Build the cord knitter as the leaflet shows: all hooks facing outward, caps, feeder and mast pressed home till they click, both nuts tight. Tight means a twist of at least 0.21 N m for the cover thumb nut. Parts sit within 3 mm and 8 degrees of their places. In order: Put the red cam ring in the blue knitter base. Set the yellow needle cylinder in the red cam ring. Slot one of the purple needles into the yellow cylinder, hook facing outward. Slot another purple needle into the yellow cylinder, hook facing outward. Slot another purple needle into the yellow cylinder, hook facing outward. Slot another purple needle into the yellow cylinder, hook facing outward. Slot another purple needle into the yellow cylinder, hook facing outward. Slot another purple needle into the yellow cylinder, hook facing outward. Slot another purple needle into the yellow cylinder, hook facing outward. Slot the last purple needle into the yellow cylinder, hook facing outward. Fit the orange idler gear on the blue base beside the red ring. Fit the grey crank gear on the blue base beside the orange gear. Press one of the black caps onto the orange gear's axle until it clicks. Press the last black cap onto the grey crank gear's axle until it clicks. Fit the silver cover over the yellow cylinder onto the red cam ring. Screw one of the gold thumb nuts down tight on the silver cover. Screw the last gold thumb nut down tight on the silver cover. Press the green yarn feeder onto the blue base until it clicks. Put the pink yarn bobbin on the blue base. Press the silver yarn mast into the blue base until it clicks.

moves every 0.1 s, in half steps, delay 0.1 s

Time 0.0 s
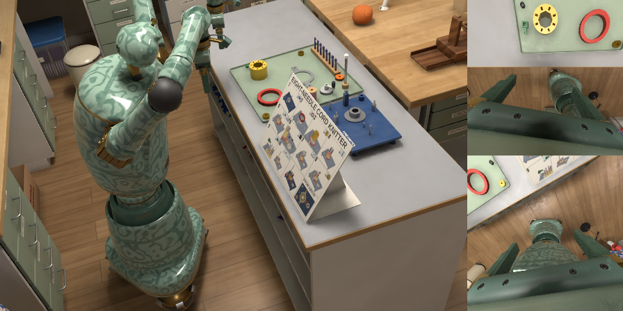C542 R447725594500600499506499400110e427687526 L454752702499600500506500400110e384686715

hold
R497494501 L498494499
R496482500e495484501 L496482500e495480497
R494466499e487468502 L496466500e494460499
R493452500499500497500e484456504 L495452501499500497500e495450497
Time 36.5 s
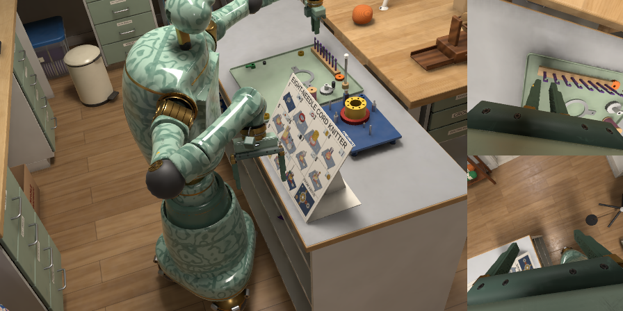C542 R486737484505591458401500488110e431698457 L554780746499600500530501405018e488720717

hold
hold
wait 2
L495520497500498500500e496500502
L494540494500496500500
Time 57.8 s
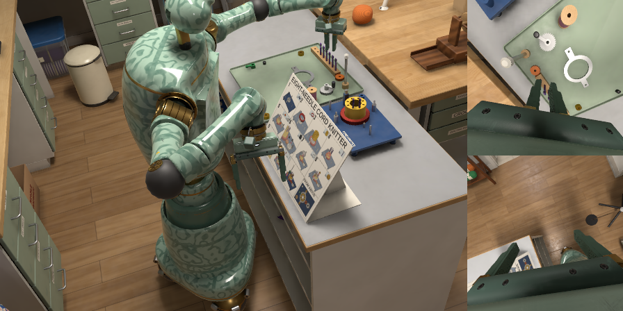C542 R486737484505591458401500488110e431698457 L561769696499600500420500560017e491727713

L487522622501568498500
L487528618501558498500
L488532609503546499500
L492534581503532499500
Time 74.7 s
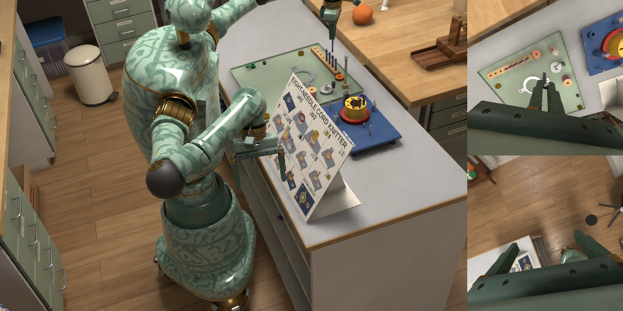C542 R486737484505590458401500488110e431698457 L563749675500600501457501410011e501708705

L506492378500556500500
L508496379500554500500
L508498379497552501500
L506502383497548501500
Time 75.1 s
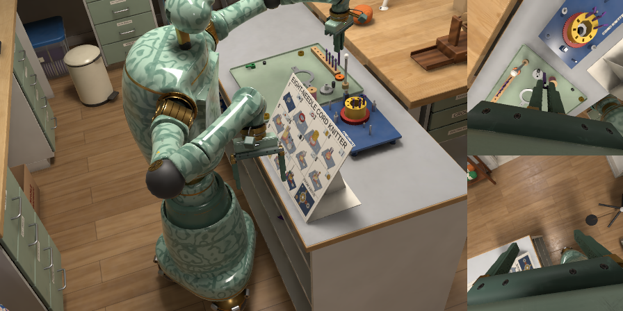C542 R486737484505590458401500488110e431698457 L564748648499600501423500436011e511707690

L506508383498542499500
L505514387498536499500
L505520396500530500500
L505528424501520498500
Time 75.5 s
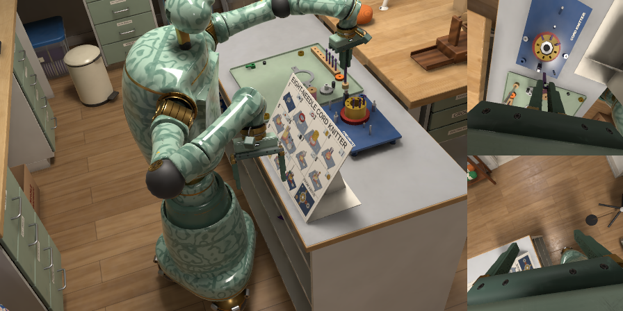C542 R486737484505590458401500488110e431698457 L565751622498600500407499463011e518709671

L503530455499510497500
L499530481
L501526498
L500516500
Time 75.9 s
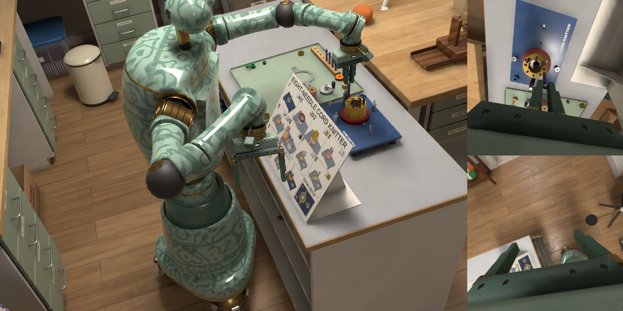C542 R486737484505591458401500488110e431698457 L566757613499600500405499470011e519714667

hold
hold
hold
hold
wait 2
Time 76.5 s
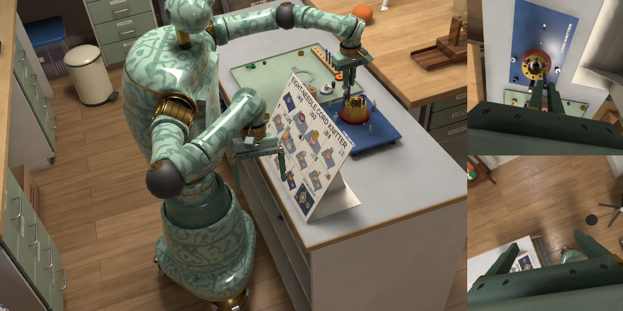C542 R486737484505591458401500488110e431698457 L566759613499600500405500470011e519714667

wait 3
L499512502
L499526502500502500500
L499526502
L500518500
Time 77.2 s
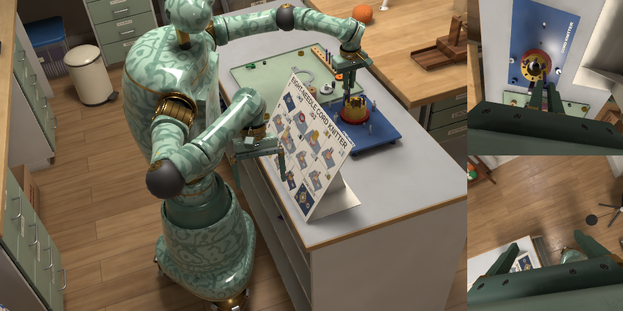C542 R486737484505591458401500488110e431698457 L566763613499600500404499470011e519717668

L500514500
L498512499
hold
L499500502
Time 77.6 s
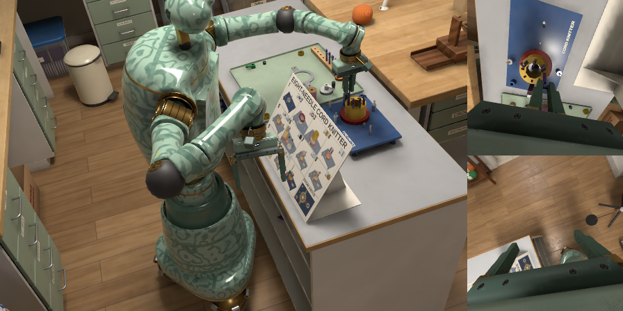C542 R486737484505591458401500488110e431698457 L566765613499600500404499471011e519718667

hold
hold
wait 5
L499512502
L499526502
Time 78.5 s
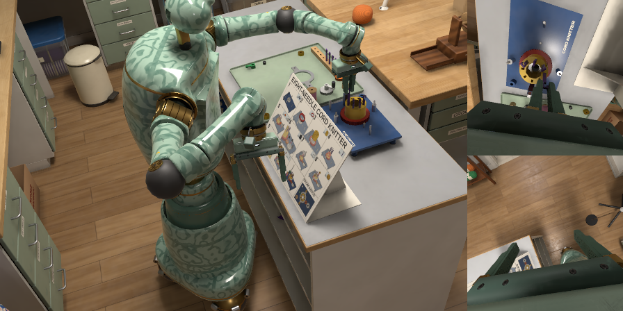C542 R486737484505591458401500488110e431698457 L566766613499600500404499470011e519719668

L499530502
L499528502
L499520502
L499514502
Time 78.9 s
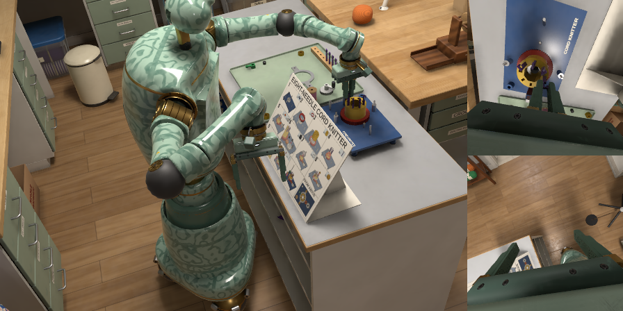C542 R486737484505591458401500488110e431698457 L566772614499600500404499471011e519723668

L500506500
hold
hold
L500500500500500500510
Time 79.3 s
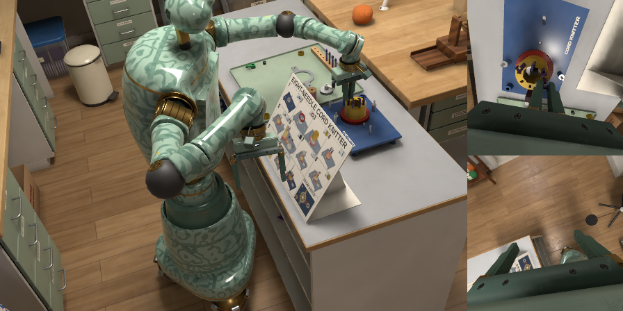C542 R486737484505591458401500488110e431698457 L566773614499600500404499470011e519723668

L499500502500500500506
hold
L500500500
hold
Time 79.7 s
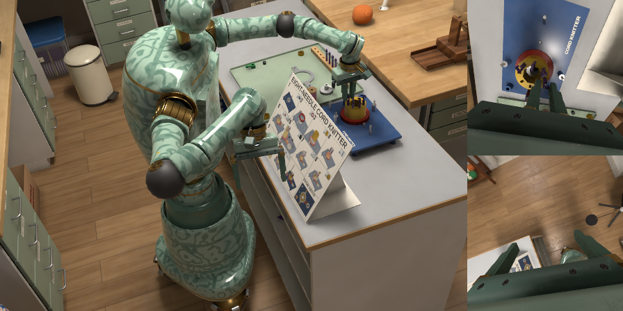C542 R486737484505591458401500488110e431698457 L566774614499600500404499470017e519723668

hold
hold
L498476503
L498456511498502499500
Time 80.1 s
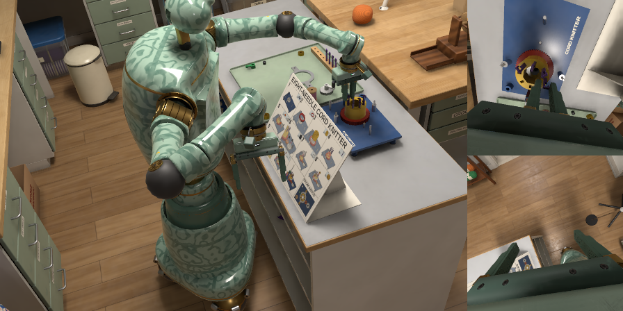C542 R486737484505591458401500488110e431698457 L566772614499600500404499471017e519722668

L498456536498510499500
L495466564500518500500
L495474596500528500500
L494480617500540500500
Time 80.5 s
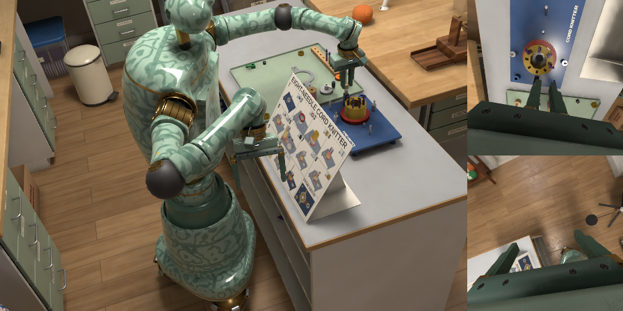C542 R486737484505591458401500488110e431698457 L566764627500600500401500484017e516719680

L493486623502548501500
L494492626502554501500
L494498626500558500500
L494500626500562500500
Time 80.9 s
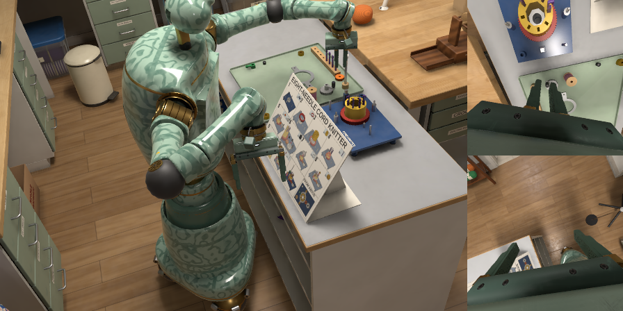C542 R486737484505591458401500488110e431698457 L565762655500600499403500524017e507721697

L493504628502562501500
L494508626503562499500
L494512626501562498500e458524540
L492516625500562500500e463524532
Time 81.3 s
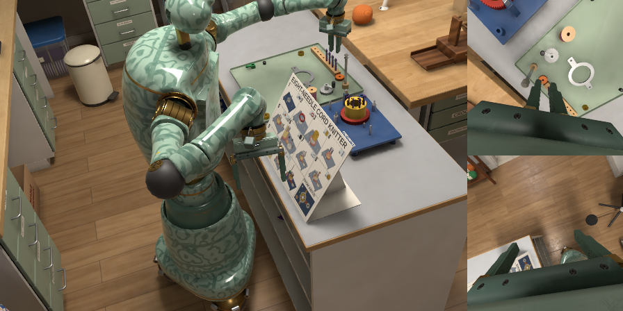C542 R486737484505591458401500488110e431698457 L563763683499600500425500566017e498725708

L493524623503558499500
L495532620503552499500
L496542611501544498500
L496552595501534498500
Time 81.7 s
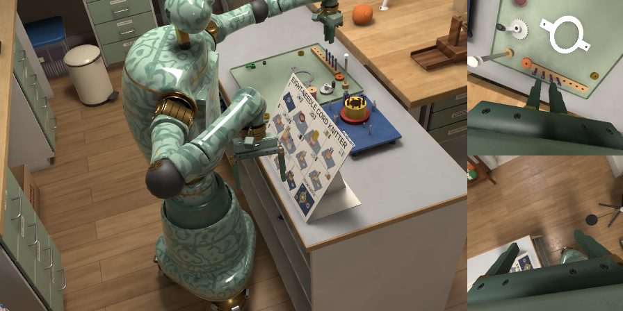C542 R486737484505591458401500488110e431698457 L562770709499600500457500590017e492730712

L498552563503522499500
L500546532503514499500
L501526510
L500508500
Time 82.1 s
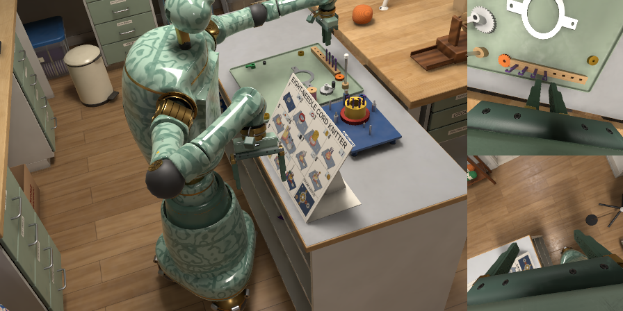C542 R486737484505591458401500488110e431698457 L562780719499600501468499595017e491733712

hold
hold
hold
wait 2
L500520500498500499500
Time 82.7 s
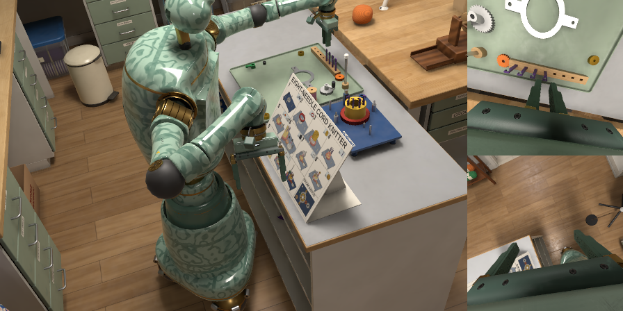C542 R486737484505591458401500488110e431698457 L562780719499600501468499595017e491733712

L502540501
L502542501
L500530500
L498516499
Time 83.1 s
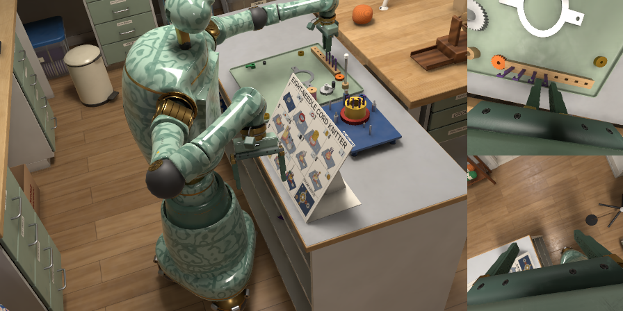C542 R486737484505591458401500488110e431698457 L562788719499600500468500595017e491737711

hold
hold
L500498500500500500492
hold
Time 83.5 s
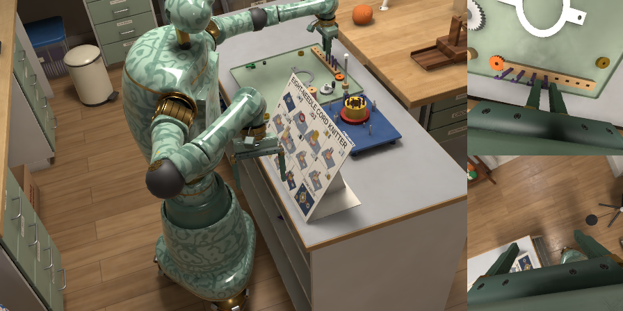C542 R486737484505591458401500488110e431698457 L562789719500600500468500595011e491737711

hold
hold
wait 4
L500474500500500500495
L500446500
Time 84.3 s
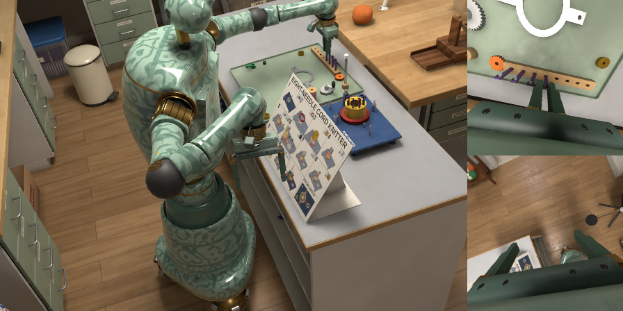C542 R486737484505591458401500488110e431698457 L563787719500600500468500595011e491736711

L497424501500498500500
L498410496500494500500
L501402478500486500500
L507398456499474502500
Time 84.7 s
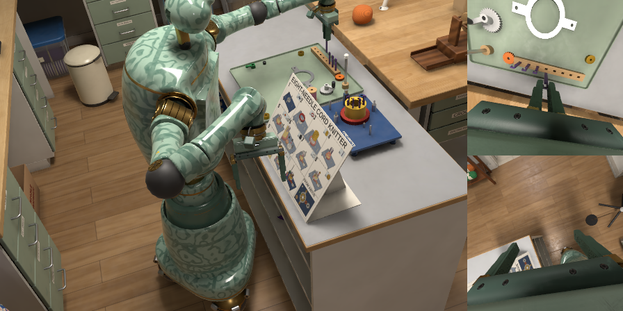C542 R486736484505590458401500488110e431698457 L563767716501600500463500593011e492729712

L512408431499464502500
L517422408499458502500
L518440393499452502500
L521452385499448502500
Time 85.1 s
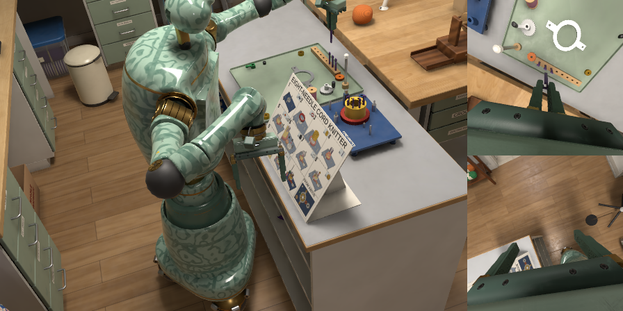C542 R486737484505590458401500488110e431698457 L566750698500600500436500576011e498719708

L521464380497444501500
L522474379498442499500
L523484377500440500500
L522490374499440502500
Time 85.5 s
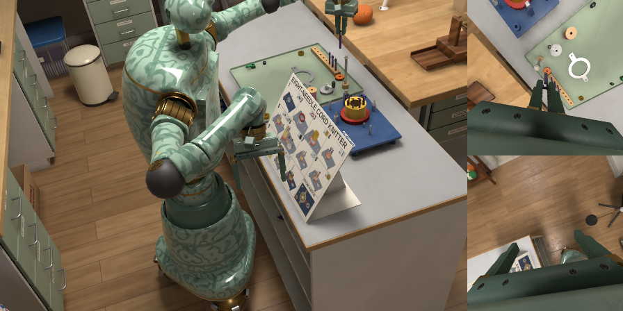C542 R486737484505590458401500488110e431698457 L571744671500600501409500542011e507712697

L522496374498440499500
L522500379498444499500
L522508379498448499500
L523516377500452500500
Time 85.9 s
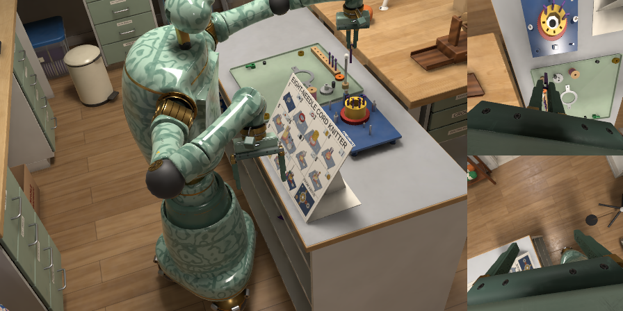C542 R486736484505590458401500488110e431698457 L576745643500600500400500499011e516707679

L522526383500460500500
L519534391498466499500
L513542422499476497500
L507544456499486497500
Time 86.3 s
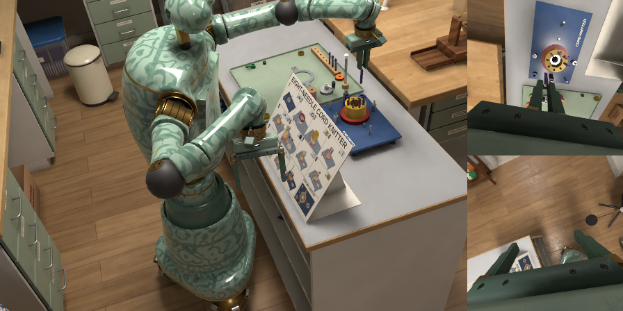C542 R486737484505591458401500488110e431698457 L580752621500600501404500473011e520708659

L504540481498494499500
L502532497
L500518500500500500500
hold
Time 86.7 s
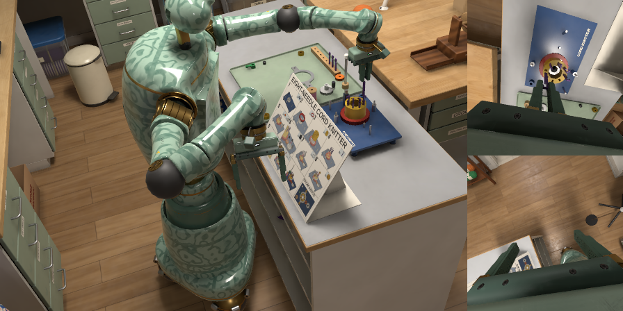C542 R486737484505591458401500488110e431698457 L581759618500600500404500471011e520712657

hold
hold
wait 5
L498512499501502498500
L498524499503504499500
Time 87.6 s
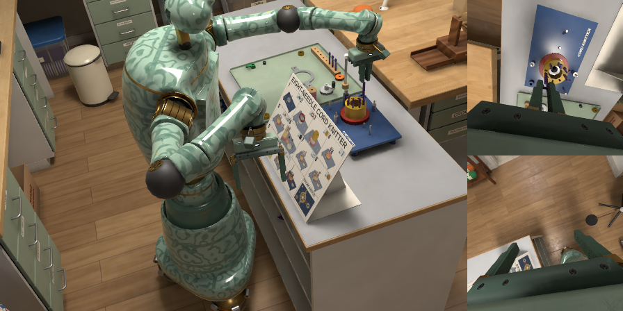C542 R486737484505591458401500488110e431698457 L581759618500600500404500471011e520713658

L499524502
L500518500
L500514500
L498510499
